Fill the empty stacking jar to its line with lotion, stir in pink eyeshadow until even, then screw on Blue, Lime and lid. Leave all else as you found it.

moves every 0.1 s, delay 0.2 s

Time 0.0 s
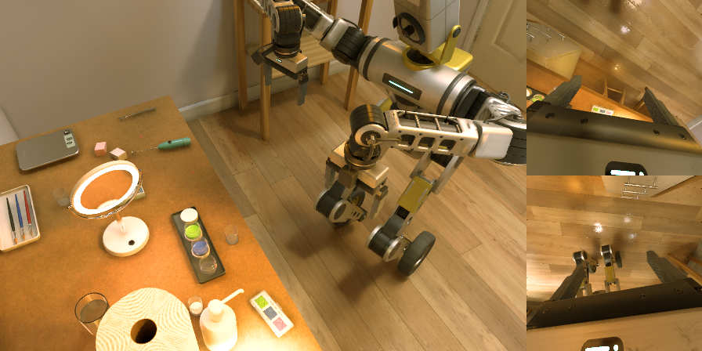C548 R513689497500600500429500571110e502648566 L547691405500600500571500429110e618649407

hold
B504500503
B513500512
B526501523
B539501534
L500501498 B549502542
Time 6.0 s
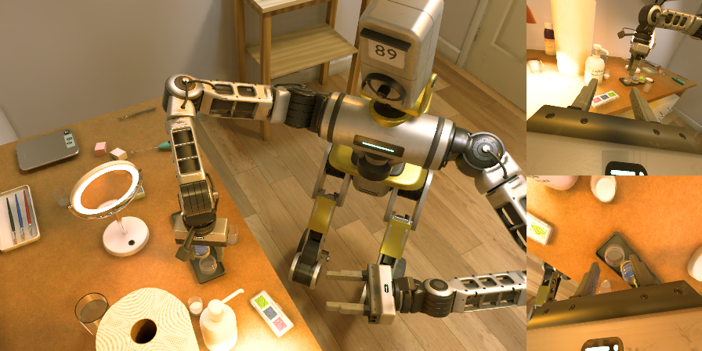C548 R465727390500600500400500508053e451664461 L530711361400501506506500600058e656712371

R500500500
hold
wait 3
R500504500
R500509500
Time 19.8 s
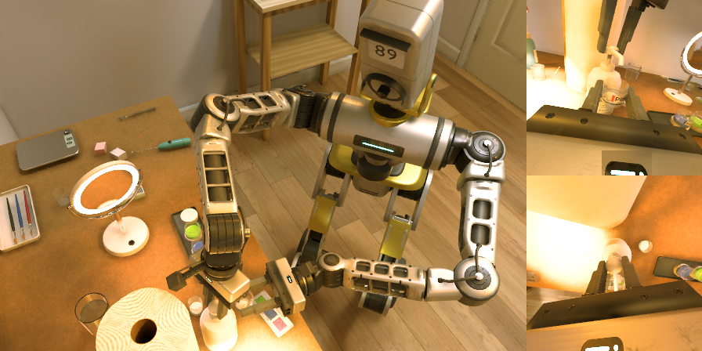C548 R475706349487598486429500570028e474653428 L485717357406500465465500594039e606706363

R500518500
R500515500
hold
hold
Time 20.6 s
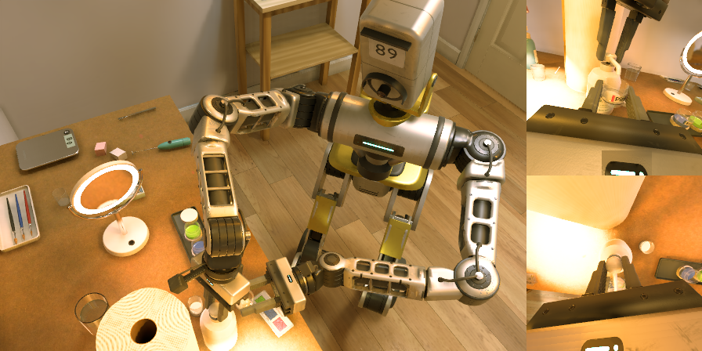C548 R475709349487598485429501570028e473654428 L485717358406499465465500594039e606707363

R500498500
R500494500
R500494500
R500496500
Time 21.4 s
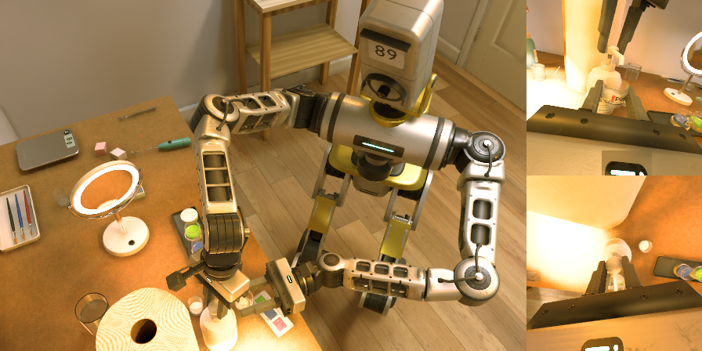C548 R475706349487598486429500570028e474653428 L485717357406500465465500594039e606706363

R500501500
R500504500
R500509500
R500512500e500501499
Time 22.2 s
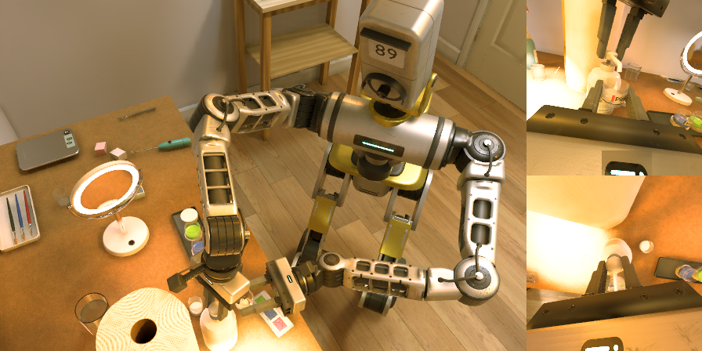C548 R475708349487598486429501570028e473653428 L485717358406499465465500594039e606706363

hold
hold
hold
R500502499
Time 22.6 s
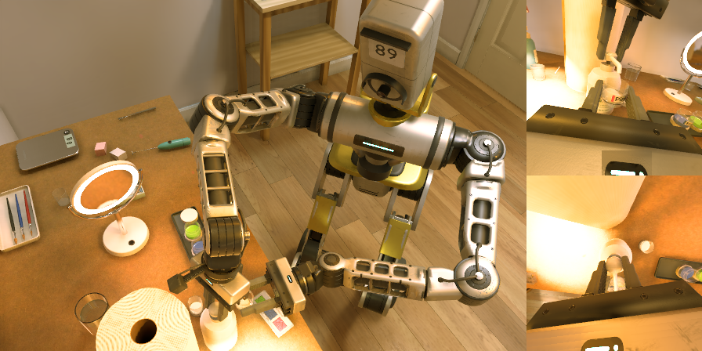C548 R475708349487598486429501570028e473653428 L485717358406499465465500594039e606707363

R500497499
R500495499
R500496500
R500498500
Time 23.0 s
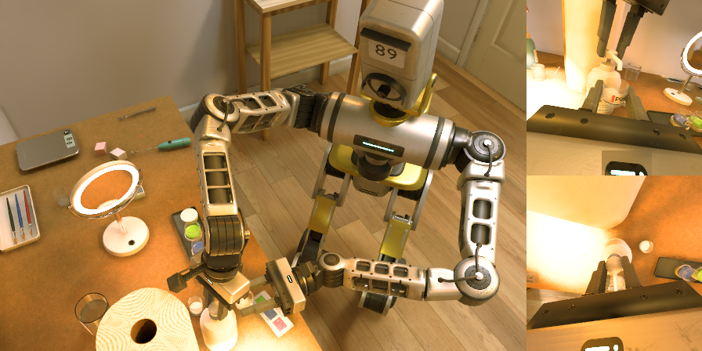C548 R475707349487598486429500570028e474652428 L485717357406500465465500594039e606707363

hold
hold
R500500500500500500520
hold
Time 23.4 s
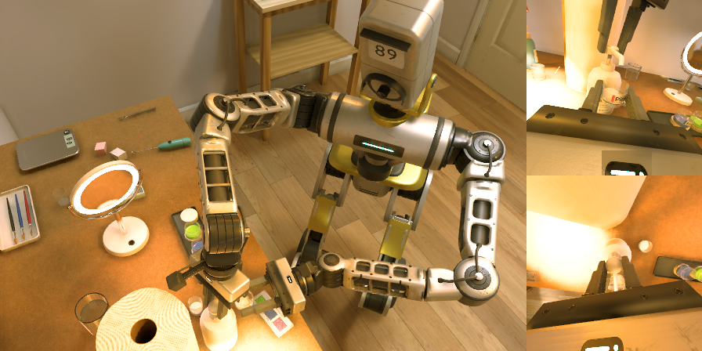C548 R475706349487598486429500570028e474652428 L485717357406500465465500594039e606706363

hold
hold
R500497500 L504500501
R500493500 L510500504
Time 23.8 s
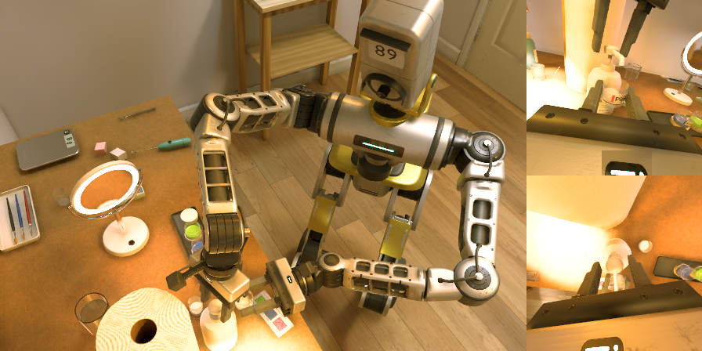C548 R475706349487598486429500570048e474652428 L485717357406500465465500594039e606706363

R501485500 L518501508
R500478500 L526501510
R500477499 L533498509500503500500e532497495
R500482500 L539495505500509500500e545490494
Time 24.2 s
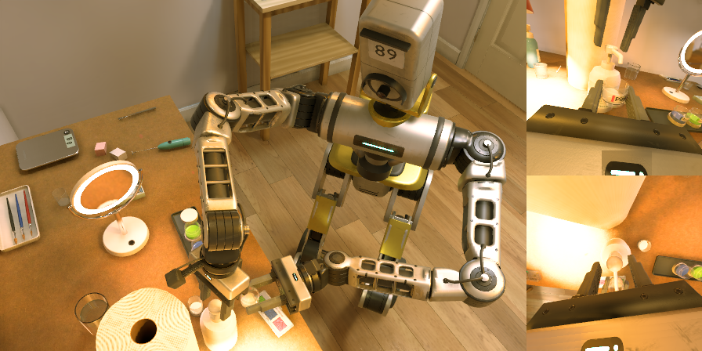C548 R475701349487598487429500570048e475650428 L491718360406500465465500594039e613707362

R500490500 L544492501500514500500e556492498
L547490500500517500500e562500506
L548490499500518501500e562510515
R500500500 L547490499500518501500
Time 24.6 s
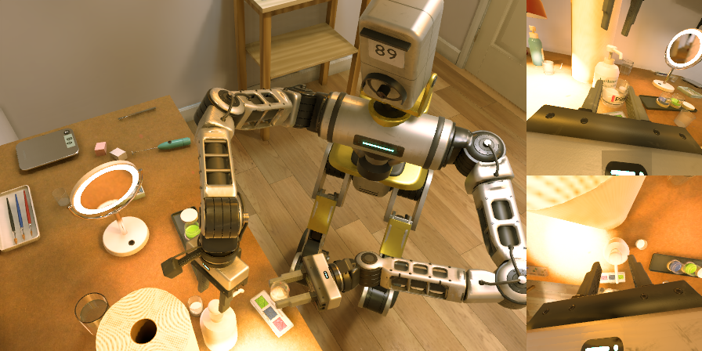C548 R475694349487598486429500570048e477649428 L511715362402500482482499598039e636705361

L541494499499515499500
L530496499499510499500
L517497499500506500500
hold
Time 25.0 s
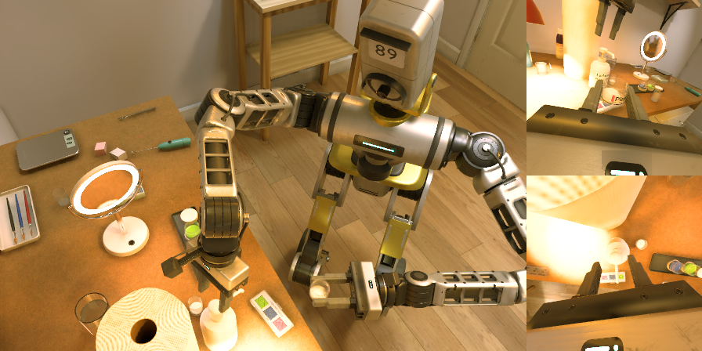C548 R475694349487598486429500570048e477649428 L529711361400500503503500600039e655714371

hold
hold
hold
hold
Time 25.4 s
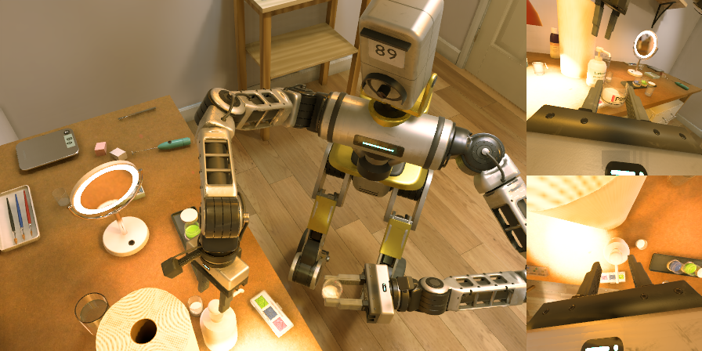C548 R475694349487598486429500570048e477649428 L530711361400500506506500600039e656715372

hold
hold
R504501504502505498500
R509503509503510497500
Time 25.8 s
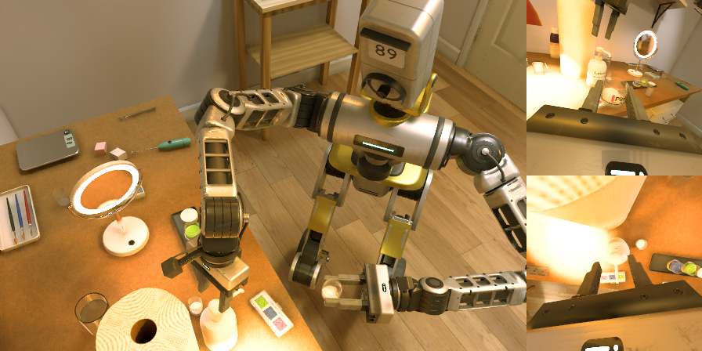C548 R475694349487598486429500570048e477649428 L530711361400500506506500600039e656715372

R513504511503514496500
R514504513503516495500
R515504513504517494500
R515504513504517494500
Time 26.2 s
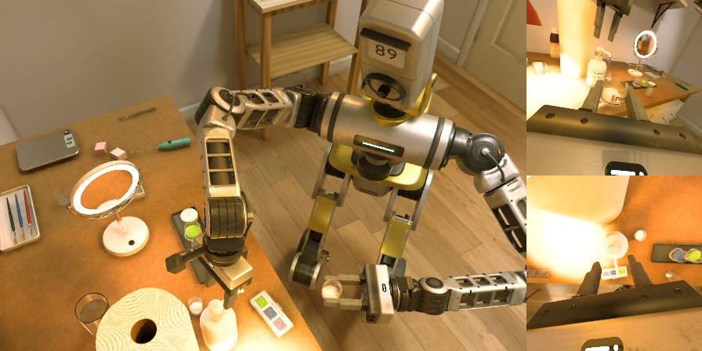C548 R479696352491599492441501581048e476648428 L530711361400500506506500600039e656715372

R515505513503516494500
R515506513503516494500e497496507
R515506513502517494500
R516505512502517493506
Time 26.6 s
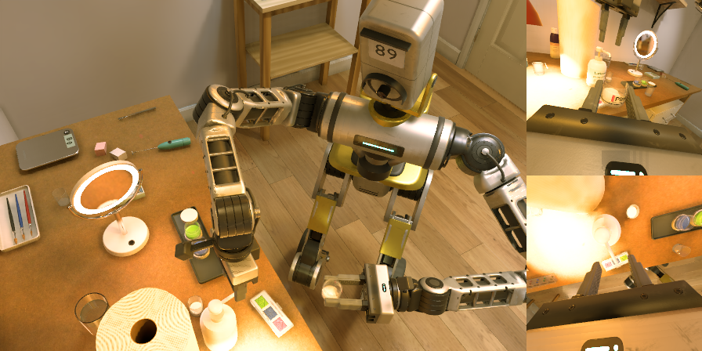C548 R487698359499600499466500594048e475647430 L530711361400500506506500600039e656715372

R515506512502517493500
R514508512501516493513
R513508512500516493500
R513509511500517493500
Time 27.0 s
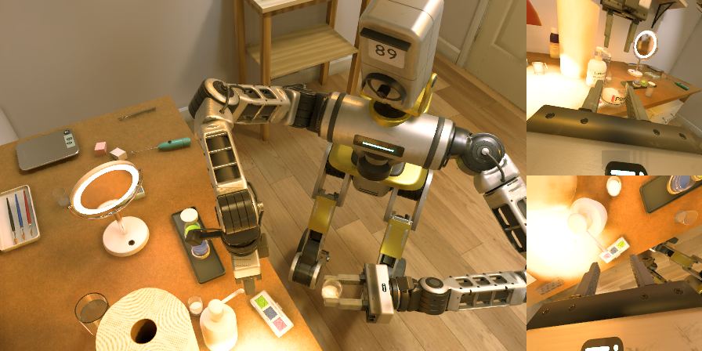C548 R494701364509600500492500600062e472647434 L530711361400500506506500600039e656715372

R513510510500517494500
R512511510500516494500
R510512509499516493500
R508514507498517493500e490502514
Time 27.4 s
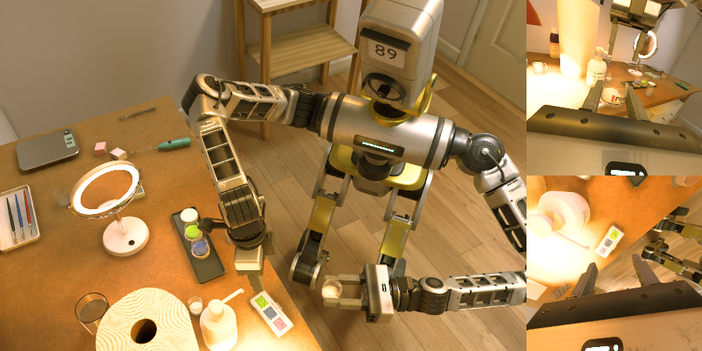C548 R499705369518598496517500599062e467647440 L530711361400500506506500600039e656715372

R506515506498517493500e491502513
R504516504498516494500
R501517501497516494500
R499518499497517494500
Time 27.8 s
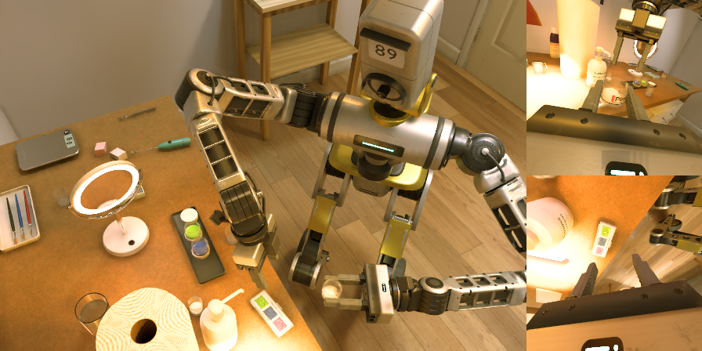C548 R502711371526596489539500592062e463649445 L530711361400500506506500600039e656715372

R496518497497517494500
R495517495496516495500e489514508
R494516493496516495500e490515507
R495515492495516495500e492513506
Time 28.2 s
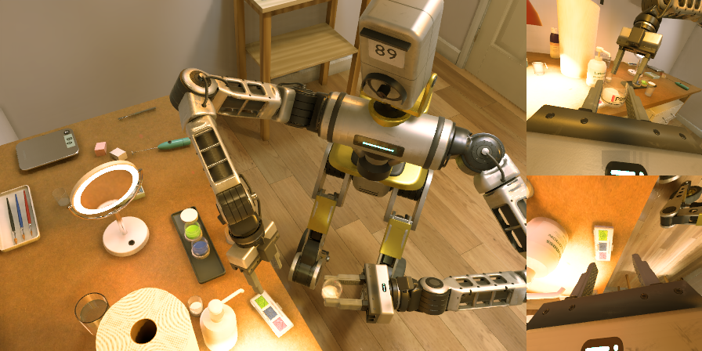C548 R501719371530593477561500579062e459653449 L530711361400500506506500600039e656715372

R498513492496515496500e494511503
R500510493496512497500e497507500
R501506495
R500501498499502500500
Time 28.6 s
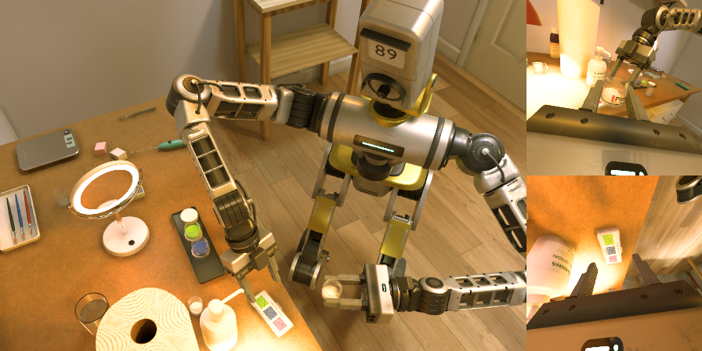C548 R499725367529589465578500563062e456658451 L530711361400500506506500600039e656715372

R500500500
hold
R500500500
hold
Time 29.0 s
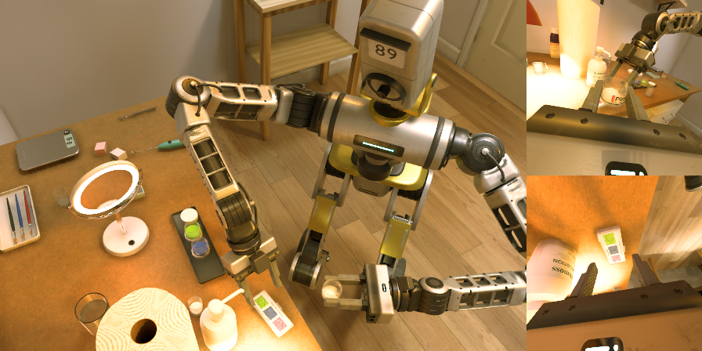C548 R500726366528588462580500560062e456658451 L530711361400500506506500600039e656715372

hold
R500507500
R499514500500500500495
R499521501e497513496
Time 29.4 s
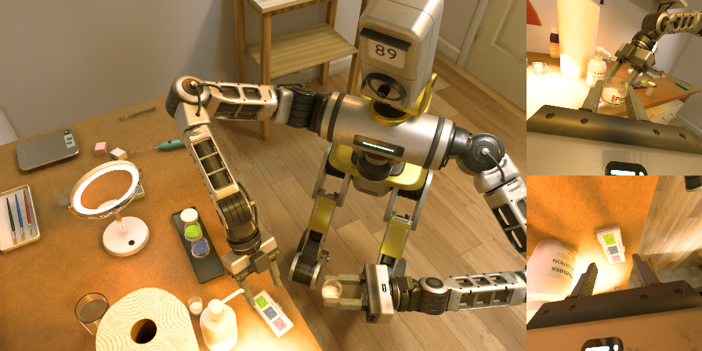C548 R500726366528588462580501560062e456658450 L530711361400500506506500600039e656715372

R499523500e496518495
R499521500501499499500
R499516500
R500509500500500500500
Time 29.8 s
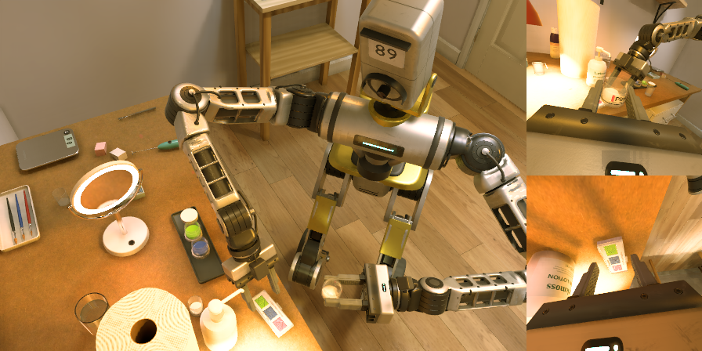C548 R499735366528588463580500560057e455664449 L530711361400500506506500600039e656715372

hold
hold
R500500500500500500460
R500500500500500500460
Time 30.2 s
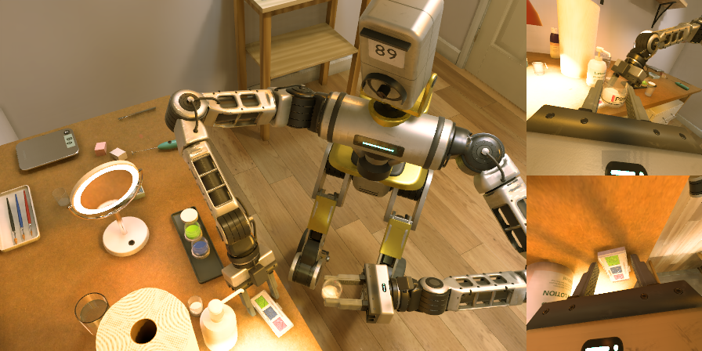C548 R499739366529588463579500561057e455665448 L530711361400500506506500600039e656715372

R500500500500500500460
R500500500500500500490
R500500500500500500490
R500500500500500500490
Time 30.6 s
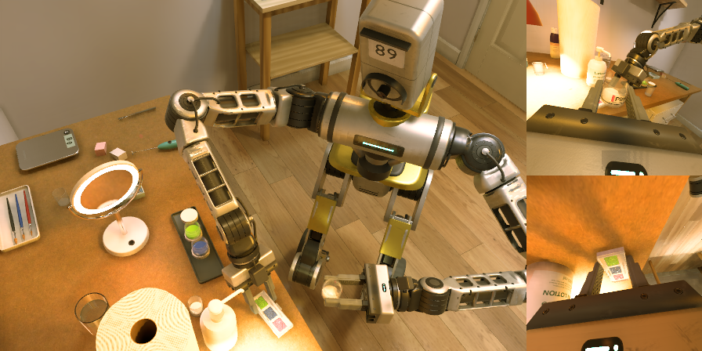C548 R499739366529588463579500561041e455665448 L530711361400500506506500600039e656715372

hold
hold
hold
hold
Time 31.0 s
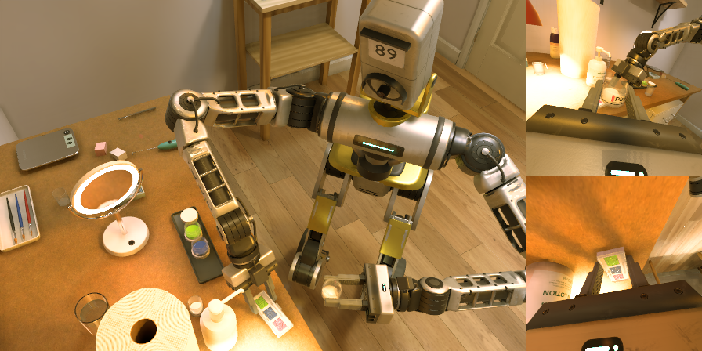C548 R499739366529588463579500561041e455665448 L530711361400500506506500600039e656715372

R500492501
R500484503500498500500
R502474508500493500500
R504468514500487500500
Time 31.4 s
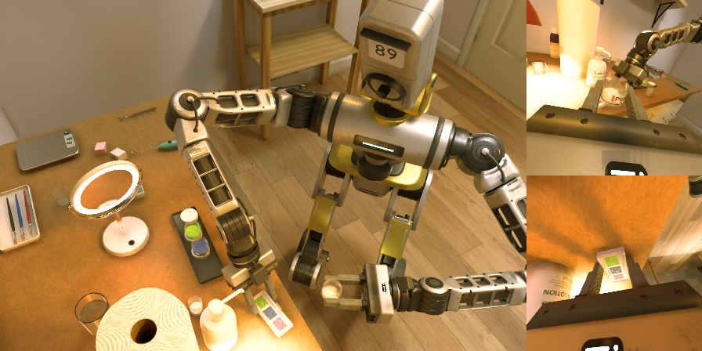C548 R499736367529588463579500561041e455664449 L530711361400500506506500600039e656715372

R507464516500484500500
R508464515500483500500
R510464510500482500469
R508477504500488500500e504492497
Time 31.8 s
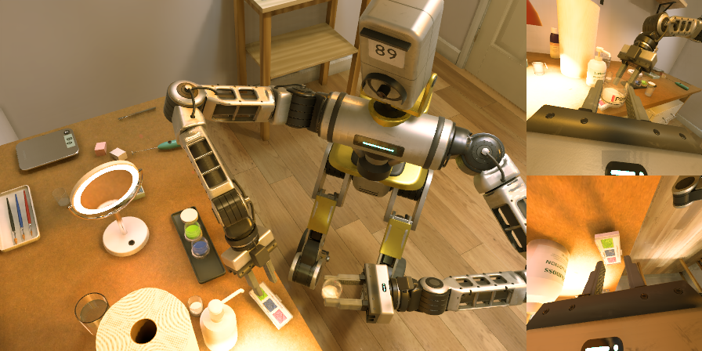C548 R501722373535588469566500575031e453662455 L530711361400500506506500600039e656715372

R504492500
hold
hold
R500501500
